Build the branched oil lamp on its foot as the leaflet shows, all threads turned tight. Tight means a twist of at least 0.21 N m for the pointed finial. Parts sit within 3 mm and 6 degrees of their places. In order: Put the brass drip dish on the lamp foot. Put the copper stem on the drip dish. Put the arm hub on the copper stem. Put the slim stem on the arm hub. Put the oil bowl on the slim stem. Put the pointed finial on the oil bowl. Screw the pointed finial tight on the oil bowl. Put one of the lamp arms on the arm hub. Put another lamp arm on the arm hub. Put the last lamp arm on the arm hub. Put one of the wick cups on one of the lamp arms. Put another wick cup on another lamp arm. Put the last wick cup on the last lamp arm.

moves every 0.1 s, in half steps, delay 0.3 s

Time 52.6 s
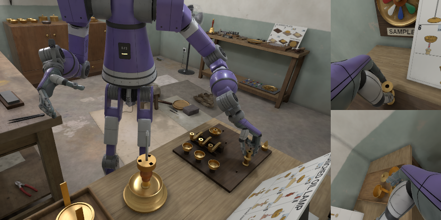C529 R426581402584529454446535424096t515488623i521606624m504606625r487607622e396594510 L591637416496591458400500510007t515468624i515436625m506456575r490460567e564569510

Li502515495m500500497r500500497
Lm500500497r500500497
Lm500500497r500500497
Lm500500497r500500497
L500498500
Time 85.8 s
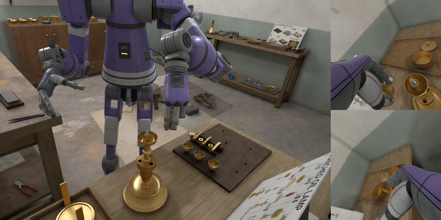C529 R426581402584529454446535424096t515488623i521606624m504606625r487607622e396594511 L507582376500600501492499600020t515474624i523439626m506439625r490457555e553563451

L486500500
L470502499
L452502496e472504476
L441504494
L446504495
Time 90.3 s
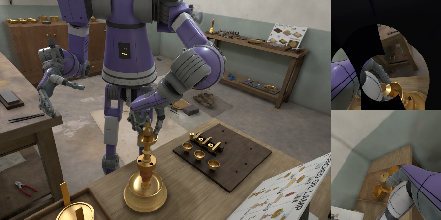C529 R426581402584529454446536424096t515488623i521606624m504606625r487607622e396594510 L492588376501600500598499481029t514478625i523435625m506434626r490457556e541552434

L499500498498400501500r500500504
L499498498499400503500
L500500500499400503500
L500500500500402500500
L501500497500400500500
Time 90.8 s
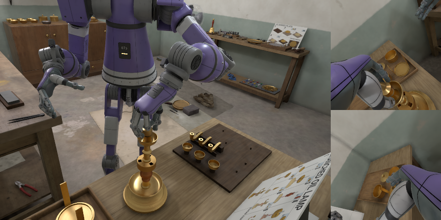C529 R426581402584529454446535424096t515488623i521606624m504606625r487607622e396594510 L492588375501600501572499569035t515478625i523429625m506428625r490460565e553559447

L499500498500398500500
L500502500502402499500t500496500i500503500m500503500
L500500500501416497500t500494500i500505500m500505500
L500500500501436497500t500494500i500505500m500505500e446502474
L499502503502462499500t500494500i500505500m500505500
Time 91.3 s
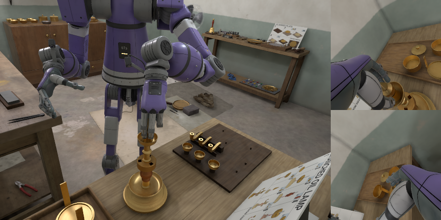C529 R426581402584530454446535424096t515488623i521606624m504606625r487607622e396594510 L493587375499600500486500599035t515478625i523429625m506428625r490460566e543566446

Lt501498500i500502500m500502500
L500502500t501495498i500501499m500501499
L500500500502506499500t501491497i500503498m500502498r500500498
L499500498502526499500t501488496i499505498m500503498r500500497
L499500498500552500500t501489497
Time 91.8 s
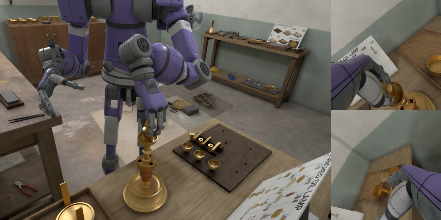C529 R426581402584529454446535424096t515488623i521606624m504606625r487607622e396593511 L493587375499600499440500580023t514473625i524435626m506435625r490460566e531568441

L502500499500578500500r500500497
L500500500500598500500r500500497
L499500498500602500500
L497500499501604502500m500503500r500499497
L498500501499604503500
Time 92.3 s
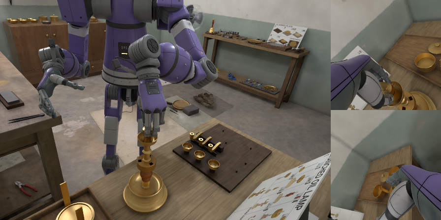C529 R426581402584529454446535424096t515488623i521606624m504606625r487607622e396593511 L493588375500600501473499596021t515471624i523435625m506436624r490460562e540567444

L498500501499606503500
L498500501501602502500t501491498m500503499r500499498
L498500501501602502500
L498500504500604500500
L498500504500602500500r500499499
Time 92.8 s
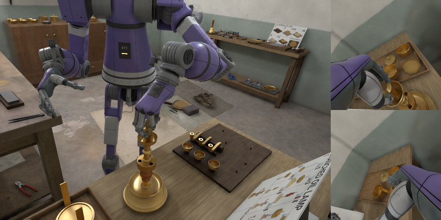C529 R426581402584530454446535424096t515488623i521606624m504606625r487607622e396593511 L492588375501600500565499576021t514471624i523435625m506436625r490459558e554559448

L498500504500604500500
L499500506500602500500
L501500504502588499500
L501500504502568499500
L501500504501538497500
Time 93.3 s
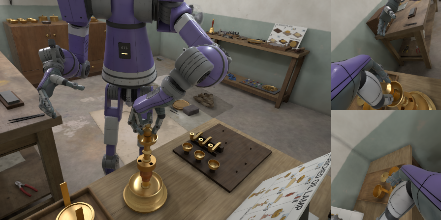C529 R426581402584530454446536424096t515488623i521606624m504606625r487607622e396594511 L492588375501600500600499499021t514471624i523435625m506436624r490458556e544551435

L501500504501512497500
Lt502489498i500502500
hold
Lt502492498i500501500
L499500503499496498500t501497499m500501499
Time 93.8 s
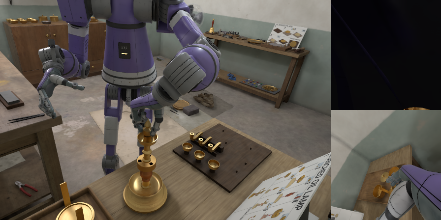C529 R426581402584530454446536424096t515488623i521606624m504606625r487607622e396594511 L492587376500600500581500442021t514472624i523437624m506436624r490457556e532545426

L499500503499492498500t500501500i500499500m500499500
L501500502500490500500t500501500i500498500m500498500
L500502500500486500500t500501500i500497500m500498500
L500502500500468500500t501502500i500497500m500497500
L500500500500446500500t501503500i500497500m500496500
L502500499500424500500m500497500
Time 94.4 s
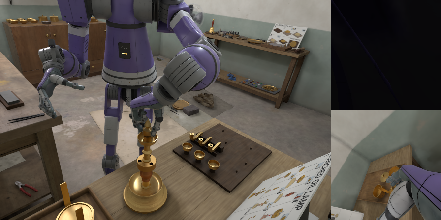C529 R426581402584529454446535424096t515488623i521606624m504606625r487607622e396594511 L492587376500600500584500445024t513474624i523436625m506435624r490457556e533546427

L502500499500408500500i500497501m500498501r500502504
L500500500500398500500t501501500m500498501r500503506e568526561
L500500500500400500500i500497501r500502507
L500500500498398501500r500500506
L501500497498400501500r500500504
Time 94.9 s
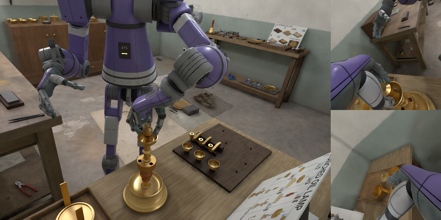C529 R426581402584529454446535424096t515488623i521606624m504606625r487607622e396593511 L492588376501600500600499500031t514477624i523432625m506430625r490458557e545553437

L499500498498400501500
L500500500498400501500
L500500500498400501500
L502500499500400500500
L501500497500398500500
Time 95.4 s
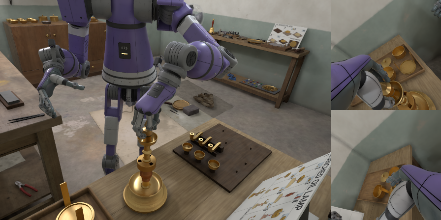C529 R426581402584529454446535424096t515488623i521606624m504606625r487607622e396594510 L492588375501600501566499575034t514478624i523429626m506429625r490460565e555558448

L502502499502402499500t500497500i501504500m500503500
L500502500502416499500t500494500i501506500m500505500
L498500501501434497500i500506500m500505500
L501500502502464496500t500495500i500505500m500505500
Lt501498499i500502499m500501499
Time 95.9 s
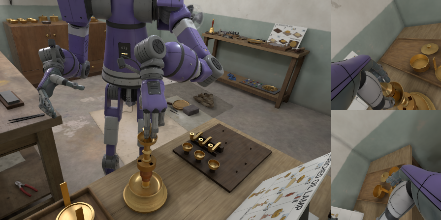C529 R426581402584530454446535424096t515488623i521606624m504606625r487607622e396594510 L493587375499600500468500595033t515477624i523430626m506429625r490460566e541566444

L500502500t502494498i500503499m500501499r500500499
L500502500500504500500t502492498i499503499m500501499r500500497
L500500500500526500500t501492498i499504499m500502499
L499500498500552500500t501492499r500500497
L499502498500578500500t501494499m500501500r500500497
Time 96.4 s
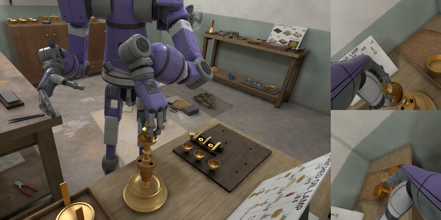C529 R426581402584529454446535424096t515488623i521606624m504606625r487607622e396594510 L493587375500600500440500580023t514473624i524436625m506435625r490460566e532567440

L500500500500596500500t500492499m500501500
L500500500500602500500t500491498i499505499m500502500r500500497e574466527
L498502501501606502500t500490497r500499497
L498502501501604502500i499506498m500503499
L498500501501602502500r500499498
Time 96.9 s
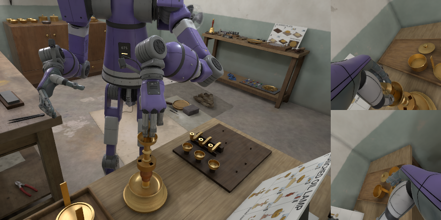C529 R426581402584529454446535424096t515488623i521606624m504606625r487607622e396594511 L492587375500600500491500600021t515472624i524436625m506436624r490460561e545565446

L498502501501602502500t500491498r500499498
L499502503501604502500
L499500503500602500500
L499500503500604500500r500499499
L499500503500606500500
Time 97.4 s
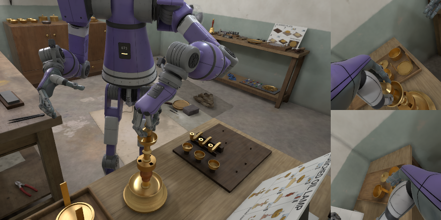C529 R426581402584530454446535424096t515488623i521606624m504606625r487607622e396594510 L492588375501600501579499562020t514471624i523436625m506436624r490459557e555555446

L499500503500600500500
L499500503500586500500
L499500503500566500500
L501500504501538497500
hold
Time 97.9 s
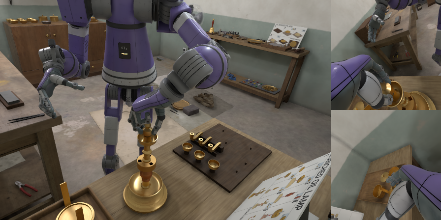C529 R426581402584530454446536424096t515488623i521606624m504606625r487607622e396594510 L492588375500600500595500470021t513472624i523437625m506436624r490457555e541549432

hold
L499500503500496500500t502492498i500503499m500502499
L499500503500492500500t501497500i500501500m500501500
L499502503499490498500t500501500i500499500m500499500
L501502502499486498500i500498500m500498500
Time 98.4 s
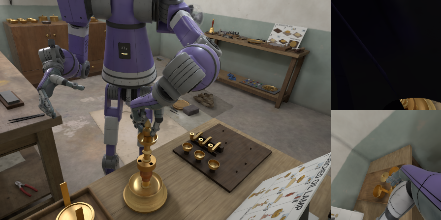C529 R426581402584530454446536424096t515488623i521606624m504606625r487607622e396594510 L492588376500600500581500442021t513472624i523437625m506437624r490457555e533545426

L500502500500468500500t501501500i500497500m500497500
L502502499500446500500t501501500i500497500m500497500
L502500499499424498500t502503499i500495500m500496500r500501502
L500500500500406500500t502503500i500495501m500496501r500501505
L500500500498398501500t502502500m500496501r500501506
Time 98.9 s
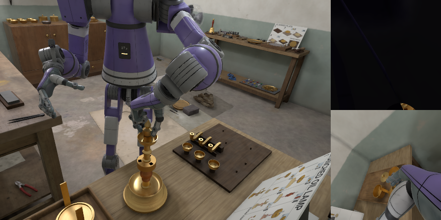C529 R426581402584529454446536424096t515488623i521606624m504606625r487607622e396594510 L492588376500600500589500454025t512475624i523436625m506435624r490457555e536547429

L501500497498400501500i500498500r500501505
L501498497498400501500r500501505
L499498498498400501500r500501504
L499500498498400501500
L500500500499398503500r500500502
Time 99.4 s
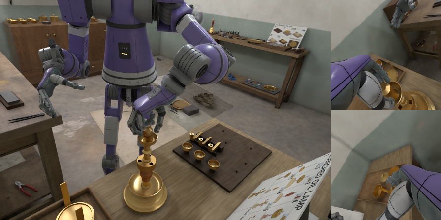C529 R426581402584529454446535424096t515488623i521606624m504606625r487607622e396594510 L492588376501600501596499528034t514478624i523430626m506430625r490459561e552554443

L500500500500400500500i500499500r500500501
L501500497500402500500
L501500497500400500500
L502500499499400498500t501497500i500502500m500502500e426522466
L500500500501416497500t501495500i500508500m500505500
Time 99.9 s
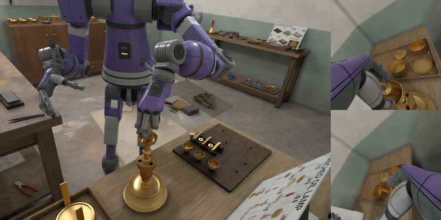C529 R426581402584529454446535424096t515488623i521606624m504606625r487607622e396594510 L492588375500600501523499597035t514478624i523429625m506429625r490460566e552560448

L498500501501434497500i500506500
L501502502501462497500t500496500m500505500
Lt500496500i500503500m500504500
Lt499500500i501500500m501500500
L500500500502504499500t500496499i500502500m500501500r500500499
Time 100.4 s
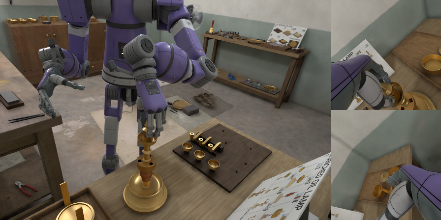C529 R426581402584530454446535424096t515488623i521606624m504606625r487607622e396594511 L493588375499600500445500584026t515474624i523434625m506433625r490460566e535566441

L500500500502526499500t500491498i499503499m500502499r500500497
L499500498500554500500t501489497i499505498m499504498
L500500500500578500500r500500497e571480527
L500500500501596502500t500489497i500505499m500505498r500500497
L500500500501602502500
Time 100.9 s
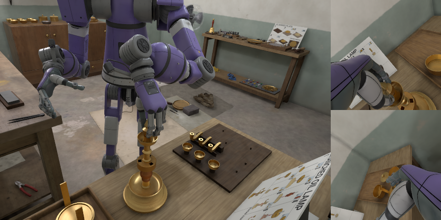C529 R426581402584529454446536424096t515488623i521606624m504606625r487607622e396594511 L493588375500600500447500585022t515473624i524435625m506436625r490460565e535566440

L500500500501602502500r500500497
L498500501500606500500t499490498
L499500503499604503500r500499497
L499500503499604503500
L499500503501602502500
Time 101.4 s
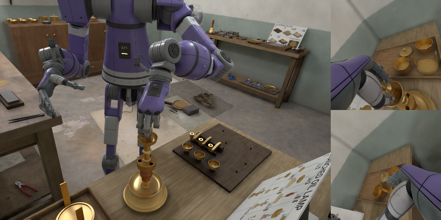C529 R426581402584529454446535424096t515488623i521606624m504606625r487607622e396594511 L492588375501600501531499595020t516471624i524437625m506436625r490460560e553559447

L499500503501604502500r500499498
L498500501501604502500
L499500503500604500500
L499500503500600500500
L499500503500586500500
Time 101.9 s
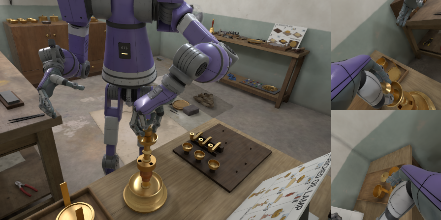C529 R426581402584530454446535424096t515488623i521606624m504606625r487607622e396594511 L492588375501600500596499527020t515471624i524437625m506436625r490458557e552552441

L499500503499566498500
L499500503499538498500
hold
L498500501501502497500
hold
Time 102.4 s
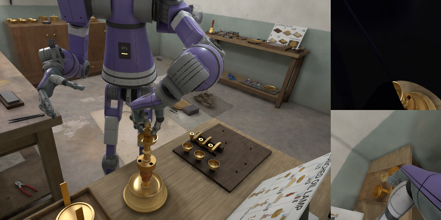C529 R426581402584530454446536424096t515488623i521606624m504606625r487607622e396594511 L492588376499600500584500446020t515472624i524438625m506436625r490458556e535545427

hold
L498500501499496498500t500491497i499502499m500503499r500499500
L498500501499492498500t500497500i500501500m500501500
L498500501500490500500t500501500i500499500m500499500r500501500
L500502500500486500500t500501500i500498500r500501500
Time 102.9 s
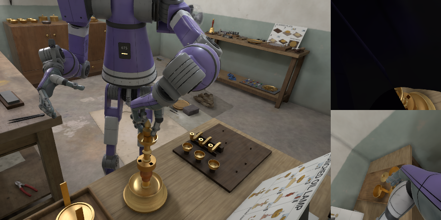C529 R426581402584530454446535424096t515488623i521606624m504606625r487607622e396594511 L492588376500600500581500441020t515472624i524438625m506437625r490458556e533544426

L500502500499468498500t500501500i500497500m500498500
L500500500499446498500t500501500i500497500m500497500
L502500499500424500500t500504500i500494500m500494500r500500502
L502500499498406501500i500494500r500501505
L502500499498400501500t500502500i500495501r500501505e570522561
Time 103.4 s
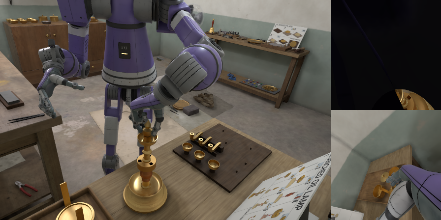C529 R426581402584529454446536424096t515488623i521606624m504606625r487607622e396594511 L492588376501600500589499455024t515475625i524437625m506435625r490458556e537546429

L500500500499400503500m500498501r500501506
L499500498499398503500r500501505
L501500497498400501500
L502500499498400501500r500500502
L500500500498400501500
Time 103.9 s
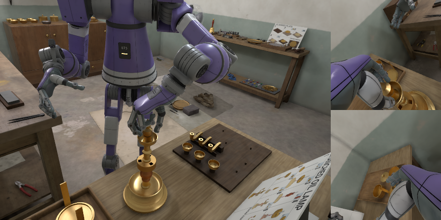C529 R426581402584529455446536424096t515488623i521606624m504606625r487607622e396594511 L492588376501600501593499537034t515478625i524429625m506429625r490459562e553553443

L499500498500398500500r500500501
L501500497500400500500
L502500499499398498500
L502500499501400497500t500496500i500504500m500504500
L500500500501414497500t500493500i500506500m500506500
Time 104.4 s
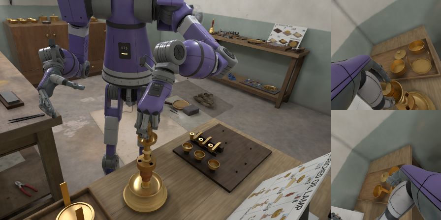C529 R426581402584529454446535424096t515488623i521606624m504606625r487607622e396594510 L492588375500600501524499597035t515478625i524429626m506428626r490460565e554558447

L500500500501436497500i500506500m500506500
L501502502502464499500t500494500i500505500m500506500
L501502502502488499500t501496499i500501499m500501499
Lt502492498i500502499m500502499r500500498
L500500500501504497500t502491497i499504498m500502498r500500497
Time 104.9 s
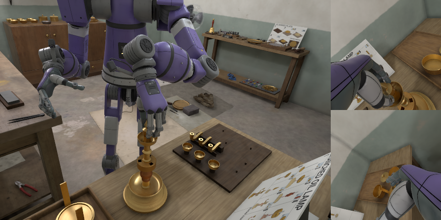C529 R426581402584530454446535424096t515488623i521606624m504606625r487607622e396594510 L493588375499600500449500586026t515474625i524434626m506433626r490460566e536565440

L499500498499526498500
L501500497500552500500t501491498i499505499m500503499r500500497
L499500498501578502500t501490497m500502499r500500497e570478528
L499500498500596500500t501489497i500506498m500502499
L497500499500604500500i500506498m500503499r500500497
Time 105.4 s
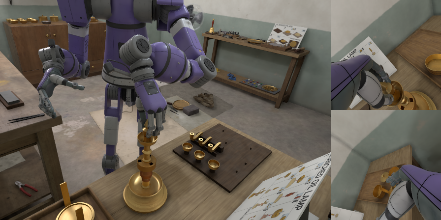C529 R426581402584529454446536424096t515488623i521606624m504606625r487607622e396594510 L493588375500600500447500585021t514471624i523435625m506437624r490460563e536565440

L498500501501604502500
L498500501501606502500i499506499r500499497
L497500502499604503500
L497500502499604503500
L497500502501602502500t502490498r500499499
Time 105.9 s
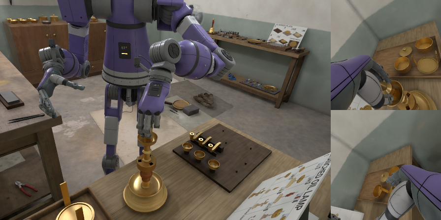C529 R426581402584530454446535424096t515488623i521606624m504606625r487607622e396594511 L493588375501600501531499595020t514471624i524435625m506437624r490460559e554557447

L498500504501602502500
L498500504500604500500
L499500506500606500500r500499499
L499500506502602499500
L499500506502586499500
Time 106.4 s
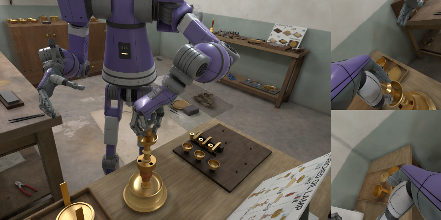C529 R426581402584530454446536424096t515488623i521606624m504606625r487607622e396594511 L492588375500600500596500528020t513471624i524436625m506437624r490458557e553551441

L499500506501568497500
L502500506501540497500
hold
hold
L501500504501496497500t503491498i499503499m500502499
